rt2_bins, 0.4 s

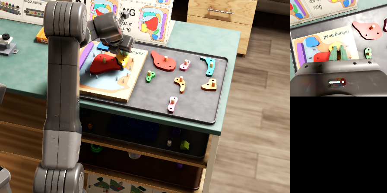R 665 269 70, 50 11 -86, 23 -97 1, 11. Base. Camera -416 -621 1168, 59 43 -69, 60 -80 2

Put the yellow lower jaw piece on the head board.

0 128 128 120 128 128 128 255 128 128 128
